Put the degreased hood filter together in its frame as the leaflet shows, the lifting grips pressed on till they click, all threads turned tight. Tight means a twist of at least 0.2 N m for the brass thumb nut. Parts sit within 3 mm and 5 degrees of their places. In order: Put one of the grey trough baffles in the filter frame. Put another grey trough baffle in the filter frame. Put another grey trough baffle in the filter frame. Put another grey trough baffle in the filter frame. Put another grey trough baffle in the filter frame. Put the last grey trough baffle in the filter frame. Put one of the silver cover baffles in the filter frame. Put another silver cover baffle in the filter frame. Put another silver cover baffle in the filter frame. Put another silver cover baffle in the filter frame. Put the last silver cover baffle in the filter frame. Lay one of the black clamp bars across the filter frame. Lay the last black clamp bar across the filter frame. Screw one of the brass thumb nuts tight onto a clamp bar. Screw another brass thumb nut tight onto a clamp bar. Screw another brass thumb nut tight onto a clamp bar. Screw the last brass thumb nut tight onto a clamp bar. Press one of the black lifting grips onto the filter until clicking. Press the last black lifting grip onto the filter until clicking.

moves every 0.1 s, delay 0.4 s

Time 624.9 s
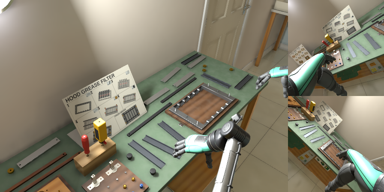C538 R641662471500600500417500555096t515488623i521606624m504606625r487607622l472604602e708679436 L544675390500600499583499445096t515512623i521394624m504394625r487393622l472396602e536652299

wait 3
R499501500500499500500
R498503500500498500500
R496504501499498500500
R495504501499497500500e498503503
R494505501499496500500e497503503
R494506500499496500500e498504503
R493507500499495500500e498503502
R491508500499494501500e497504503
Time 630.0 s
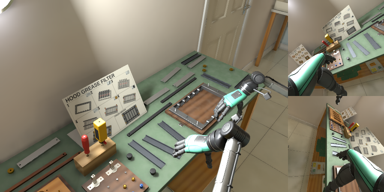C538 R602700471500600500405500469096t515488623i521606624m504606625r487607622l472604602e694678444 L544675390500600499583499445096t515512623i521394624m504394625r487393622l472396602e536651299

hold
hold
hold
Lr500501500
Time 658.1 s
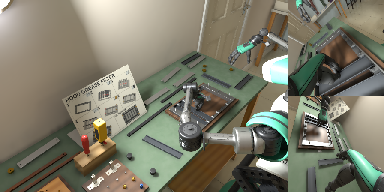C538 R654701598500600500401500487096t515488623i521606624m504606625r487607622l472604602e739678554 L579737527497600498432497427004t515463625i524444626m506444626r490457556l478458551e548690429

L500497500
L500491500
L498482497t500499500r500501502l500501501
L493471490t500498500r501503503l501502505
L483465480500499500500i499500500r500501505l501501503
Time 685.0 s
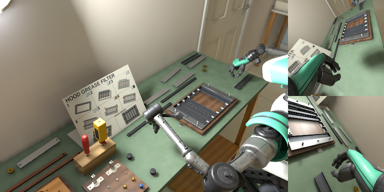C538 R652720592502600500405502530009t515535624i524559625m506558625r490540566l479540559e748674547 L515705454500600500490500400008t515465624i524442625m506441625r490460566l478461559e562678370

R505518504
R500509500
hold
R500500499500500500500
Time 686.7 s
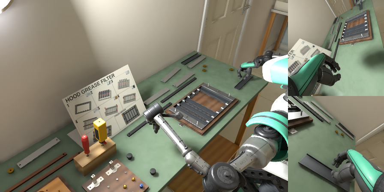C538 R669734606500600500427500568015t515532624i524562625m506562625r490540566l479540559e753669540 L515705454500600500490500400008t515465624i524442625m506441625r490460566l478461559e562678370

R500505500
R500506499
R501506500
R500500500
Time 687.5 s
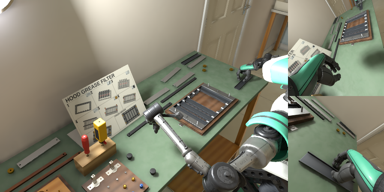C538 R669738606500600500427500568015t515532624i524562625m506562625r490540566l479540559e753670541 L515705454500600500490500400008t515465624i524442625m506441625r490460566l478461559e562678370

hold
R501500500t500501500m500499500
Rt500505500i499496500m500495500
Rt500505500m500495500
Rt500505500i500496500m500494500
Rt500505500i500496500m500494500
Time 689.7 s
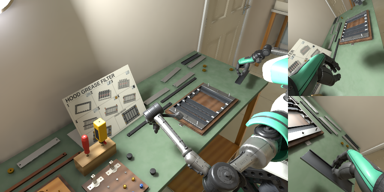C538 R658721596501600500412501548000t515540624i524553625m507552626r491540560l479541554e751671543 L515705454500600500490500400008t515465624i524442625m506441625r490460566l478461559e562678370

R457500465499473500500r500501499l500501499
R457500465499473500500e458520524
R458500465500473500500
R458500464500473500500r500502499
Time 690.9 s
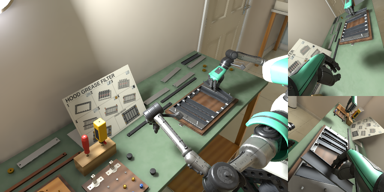C538 R607721554502600502421503439000t515540624i524554625m507552626r490543556l478542551e704694567 L515705454500600500490500400008t515465624i524442625m506441625r490460566l478461559e562678370

hold
hold
hold
R499501500500498500500
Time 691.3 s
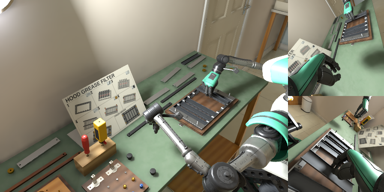C538 R600726547503600503431504428000t515540624i524554625m507552626r490543556l478542551e694696566 L515705454500600500490500400008t515465624i524442625m506441625r490460566l478461559e562677370

R499503501500496500500
R499505501500494501500
R500504501500495501500
R500502500500497501500
hold
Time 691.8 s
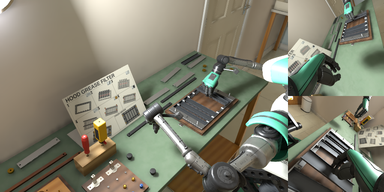C538 R600727548502600503431504427000t515540624i524554625m507552626r490543556l478542551e694696566 L515705454500600500490500400008t515465624i524442625m506441625r490460566l478461559e562677370

hold
hold
hold
R501500500500499499500
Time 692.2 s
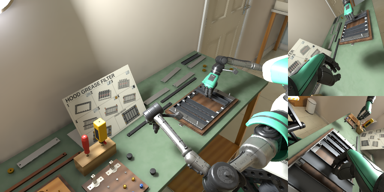C538 R599729548501600503436503423000t515540624i524554625m507552626r490543556l478542551e693697566 L515705454500600500490500400008t515465624i524442625m506441625r490460566l478461559e562677370

R501501500
R500503500
R500505500
R500506500
R500505500
R500505500
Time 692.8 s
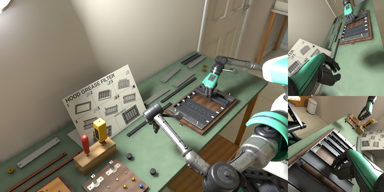C538 R599729548502600503437503422000t515540624i524554625m507552626r490543556l478542551e693697566 L515705454500600500490500400008t515465624i524442625m506441625r490460566l478461559e562677370

R500505499
R501506499
R501505500
R501505500
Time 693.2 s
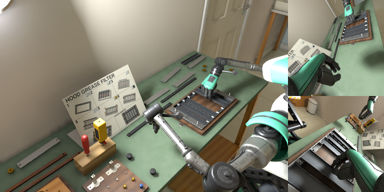C538 R599731548502600503437504422000t515540624i524554625m507552626r490543556l478542551e693698566 L515705454500600500490500400008t515465624i524442625m506441625r490460566l478461559e562677370

R500505500
R500505500
R500504500
R500504500
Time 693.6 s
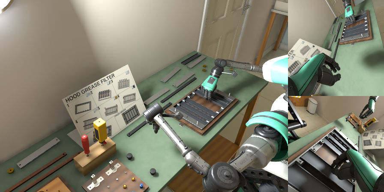C538 R599734548502600503437503422000t515540624i524554625m507552626r490543556l478542551e693699566 L515705454500600500490500400008t515465624i524442625m506441625r490460566l478461559e562677370

R500499500
hold
hold
hold
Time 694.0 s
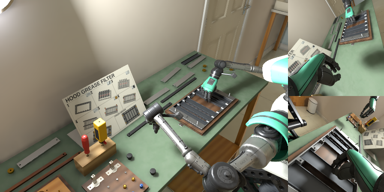C538 R599735548502600503437503422000t515540624i524554625m507552626r490543556l478542551e694699565 L515705454500600500490500400008t515465624i524442625m506441625r490460566l478461559e562677370

hold
hold
Rt500509498i499497499m499496498
Rt500503499i500499499m500498499
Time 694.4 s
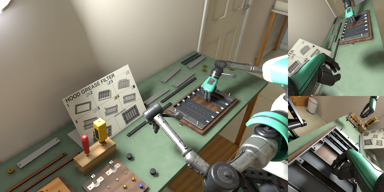C538 R599735548502600503437503422000t516540624i524554625m507552626r490543556l478542551e693700565 L515705454500600500490500400008t515465624i524442625m506441625r490460566l478461559e562677370

Rt500499500i500501500m500501500
Ri500501500m500501500
Rt500499500i500502500m500502500
Rt500498500i500503500m500503500
Rt500496500i500503500m500504500
Rt500497500m500504500r500499501l500499501
Rt500499500r500499502l501498503
Rr500498506l500498505
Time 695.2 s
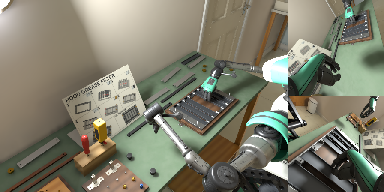C538 R599735548502600503437503422002t515538625i524555625m507554626r490543556l478542551e693699565 L515705454500600500490500400008t515465624i524442625m506441625r490460566l478461559e562677370

Rr500499504l500499504
hold
Rr500500502l501500502
R500496500
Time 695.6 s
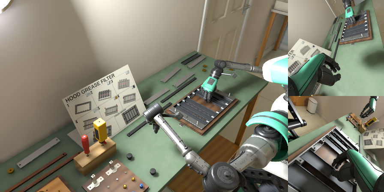C538 R599735548502600503437504422009t515535625i524558625m507558626r490542557l478540552e693699565 L515705454500600500490500400008t515465624i524442625m506441625r490460566l478461559e562677370

R500490500r500500502l500500502
R500479500500500501500r500500502l500500502
R500471500499500501500
R500466500498500501500r500500502
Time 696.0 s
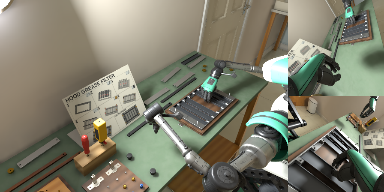C538 R599735548502600503437504422009t515535625i524558625m507559626r490541562l479539557e693699565 L515705454500600500490500400008t515465624i524442625m506441625r490460566l478461559e562677370

R500466500497500501500
R500473500r500499501
R500482500r500499501
R501491500
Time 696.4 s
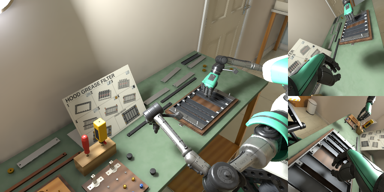C538 R599726548501600502437502422009t515535625i524558625m507559626r490541564l479539559e693697566 L515705454500600500490500400008t515465624i524442625m506441625r490460566l478461559e562677370

hold
hold
hold
B500499501
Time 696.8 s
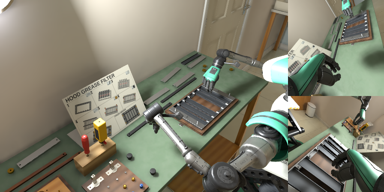C538 R599717548500600500437500422009t515535625i524558625m507559626r490540566l479539559e691694567 L515705454500600500490500400008t515465624i524442625m506441625r490460566l478461559e562677370

B498495505
R500500500 B495489512
B493482520
B491476526
B488470532
B486464539
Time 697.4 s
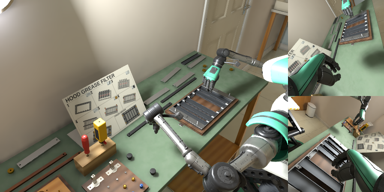C538 R599716548500600500437500422009t515535625i524558625m507559626r490540566l479539559e691694567 L515705454500600500491500400008t515465624i524442625m506441625r490460566l478461559e563677369

B485459545
B483454550
B481450554
B480446558
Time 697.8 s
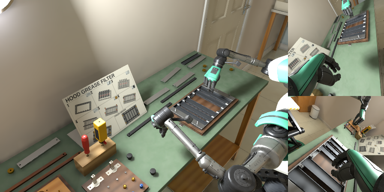C538 R601716547500600500443500418009t515535625i524558625m507559626r490540566l479539559e692694572 L524705447500600500498500400008t515465624i524442625m506441625r490460566l478461559e577677366

B480443560
B479441562
B479440564
B479440565
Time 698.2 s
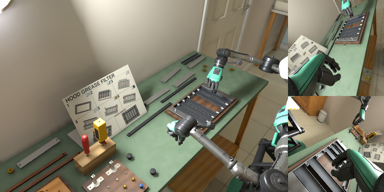C538 R605716545500600500455500411009t515535625i524558625m507559626r490540566l479539559e691694583 L542705436500600500511500401008t515465624i524442625m506441625r490460566l478461559e606677363

B479440565
B479441563
B480443561
B481445559
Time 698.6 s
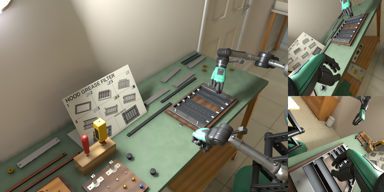C538 R611716545500600500471500404009t515535625i524558625m507559626r490540566l479539559e689694597 L567705426500600500528500404008t515465624i524442625m506441625r490460566l478461559e643677365

B481449556
B482453551
B484457546
B486462541
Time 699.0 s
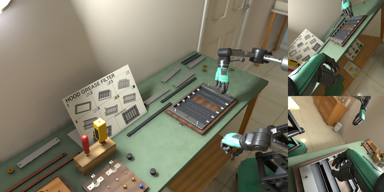C538 R616716545500600500488500401009t515535625i524558625m507559626r490540566l479539559e684694610 L595705420500600500545500411008t515465624i524442625m506441625r490460566l478461559e680677374

B488468535
B490474528
B492480522
B494487515
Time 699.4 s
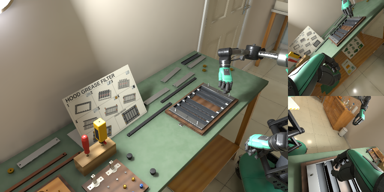C538 R621716545500600500503500400009t515535625i524558625m507559626r490540566l479539559e678694620 L618704419500600500558500418008t515465624i524442625m506441625r490460566l478461559e709677386

B497493507
hold
hold
hold
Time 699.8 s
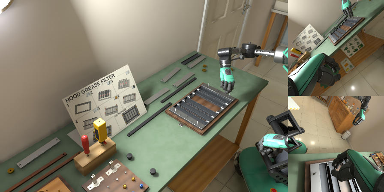C538 R623716546500600500511500401009t515535625i524558625m507559626r490540566l479539559e674694625 L631704420500600500564500423008t515465624i524442625m506441625r490460566l478461559e724677395

hold
hold
R499500507500503500500t500497500i500503500m500503500
R496500515500508500500t500496500i500504500
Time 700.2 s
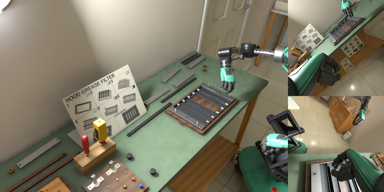C538 R623716546500600500513500401009t515535625i524558625m507559626r490540566l479539559e673694626 L633705420500600500565500424008t515465624i524442625m506441625r490460566l478461559e727677396

R493500529500515500500
R491500542500521500500
R488501554500528500500
R486502562500532500500
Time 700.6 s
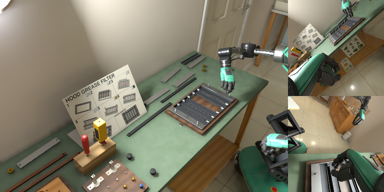C538 R623716547500600500511500401010t515535625i524559625m507559626r490540566l479539559e674694626 L633705420500600500565500424008t515465624i524442625m506441625r490460566l478461559e727677396

R485502565500533500500
R485501565500533500500
R485501564501533500500e535484520
R485501564501534500500
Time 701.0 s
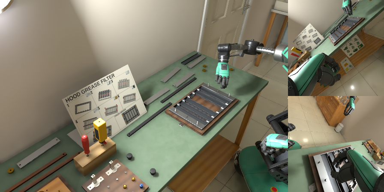C538 R619717562500600500483500401016t515531625i524562625m507562626r490540566l479539559e683693636 L632705420500600500565500424008t515465624i524442625m506441625r490460566l478461559e726677396

R486501565501534500500
R486502565501533500500
R485502565501533501500
R485501564501533501500
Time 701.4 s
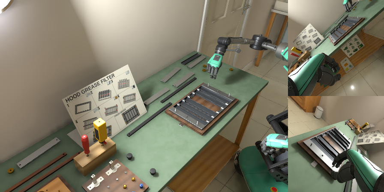C538 R613718588500600500440500420016t515531625i524562625m507562626r490540566l479539559e698688646 L633705420500600500565500424008t515465624i524442625m506441625r490460566l478461559e727677396

R485501564501533500500
R485501564501534500500
R485502564501534500500
R485502564501533500500
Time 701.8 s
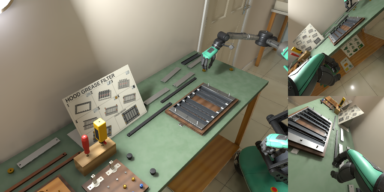C538 R607718615500600500410500456016t515531625i524562625m507562626r490540566l479539559e707684650 L633705420500600500565500424008t515465624i524442625m506441625r490460566l478461559e727677396

R485502563501533500500
R484502563501534500500e478503492
R484503563501534501500
R485506561502532500500
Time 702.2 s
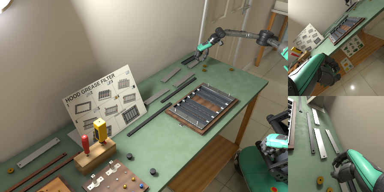C538 R600719641500600500400500502016t515531625i524562625m507562626r490540566l479539559e708684650 L633705420500600500565500424008t515465624i524442625m506441625r490460566l478461559e727677396

R488518548502526500500
R492528533502518500500
R496528517501509500500
R498521505501503500500
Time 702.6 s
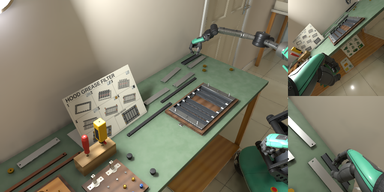C538 R594720667500600499412501547016t515531625i524562625m507562626r490540566l479539559e699685647 L633705420500600500565500424008t515465624i524442625m506441625r490460566l478461559e726678396

R499511499
hold
hold
hold
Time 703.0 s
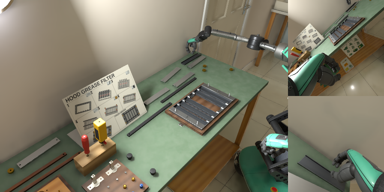C538 R591729682500600499428501570016t515531625i524562625m507562626r490540566l479539559e690688642 L632705420500600500565500424008t515465624i524442625m506441625r490460566l478461559e726678396

hold
R500501499
R500502499
R500504498500501500500
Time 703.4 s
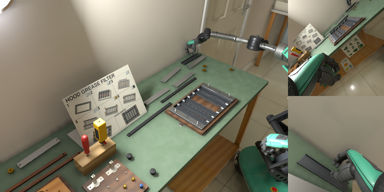C538 R590731682500600500429500570016t515531625i524562625m507562626r490540566l479539559e690689642 L633705420500600500565500424008t515465624i524442625m506441625r490460566l478461559e726678396

R500504498
R499504498
R499504499
R500504499
R500504499
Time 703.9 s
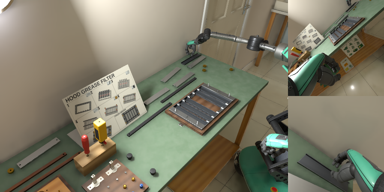C538 R590732682500600500429500570016t515531625i524562625m507562626r490540566l479539559e690689642 L633705420500600500565500424008t515465624i524442625m506441625r490460566l478461559e726678396

R500504500
R500505500
R501506500500501500500
R501506500
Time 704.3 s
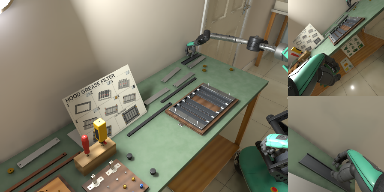C538 R590734681500600500429500571016t515531625i524562625m507562626r490540566l479539559e690690641 L632705420500600500565500424008t515465624i524442625m506441625r490460566l478461559e726678396

R501505500
R500504500
R500505500
R500505500
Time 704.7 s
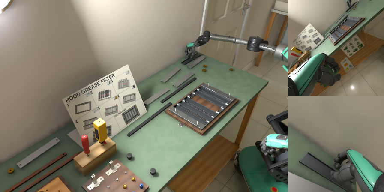C538 R590736681500600500429500571016t515531625i524562625m507562626r490540566l479539559e690691641 L632705420500600500565500424008t515465624i524442625m506441625r490460566l478461559e726678396

R500500500
hold
hold
hold
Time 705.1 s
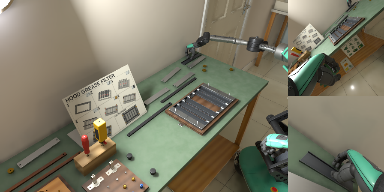C538 R590738681500600500430500571016t515531625i524562625m507562626r490540566l479539559e690691641 L633705420500600500565500424008t515465624i524442625m506441625r490460566l478461559e726678396

hold
hold
Rt500506500i500495500m500494500
hold
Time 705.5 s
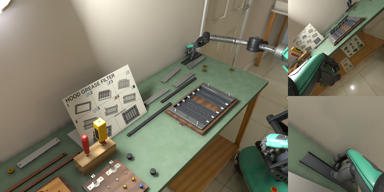C538 R590738681500600500430500571016t515531625i524562625m507562626r490540566l479539559e690691641 L633705420500600500565500424008t515465624i524442625m506441625r490460566l478461559e726678396

Rt500507500i500494500m500494500
Rt500506500i500494500m500494500
Rt500506500i500494500
Rt500502499i499499499m499498498
R500500500t500506497i499498498m499497497r500500499l500500499
Rt501510496i499497498m499495497r500500497l501500497
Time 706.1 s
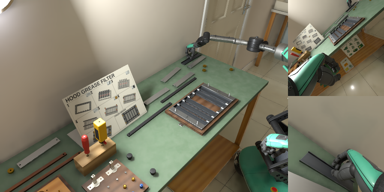C538 R590738681500600500430500571005t515536625i524557626m507556626r490540566l479539559e690691641 L633705420500600500565500424008t515465624i524442625m506441625r490460566l478461559e726678396

Rt501509497
Rr500500497l501501497
R500496500r500500497
R500489500l500500498
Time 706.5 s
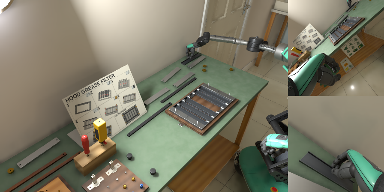C538 R590738681500600500430500571000t515539625i524554625m506554625r490540566l479539559e690691641 L633705420500600500565500424008t515465624i524442625m506441625r490460566l478461559e726678396

R500477498500499501500r500500497l500500498
R501463494500497500500
R504459481500492500500m500496498r499501497l500501498
R509464461499484500500
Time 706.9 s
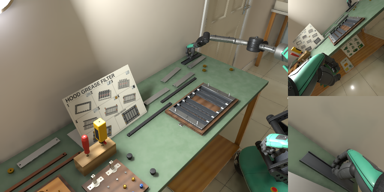C538 R590738681500600500430500571000t515540624i524554625m506553625r491540562l479540555e690691641 L633705420500600500565500424008t515465624i524442625m506441625r490460566l478461559e726678396

R513477445499478500500
R515488437499475500500t500508497r500501499l500501499
R515495435499473499500
R515497434499473499500
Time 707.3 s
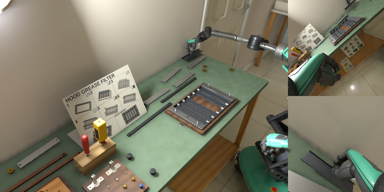C538 R590725678500600500426500567000t515540624i524554625m506553625r490540559l479540553e692688643 L632705420500600500565500424008t515465624i524442625m506441625r490460566l478461559e726678396

R515497434499473499500r500501499l500500499
R516497434499473500500
R515496438498474500500
R513497444498477499500
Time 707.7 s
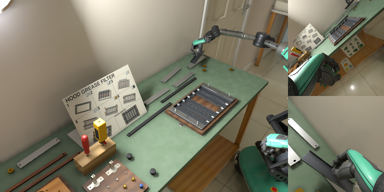C538 R596719654499600501408499540000t515540624i524554625m506553625r490541557l478542552e703685648 L633705420500600500565500424008t515465624i524442625m506441625r490460566l478461559e726678396

R510498455498481499500e499497500
R507499468499487500500
R504498483499493500500
hold
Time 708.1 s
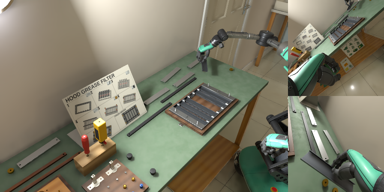C538 R603717629499600501400499504000t515540624i524554625m506553625r490542556l478542551e708684650 L633705420500600500565500424008t515465624i524442625m506441625r490460566l478461559e726678396

hold
hold
B502502498
B507509492
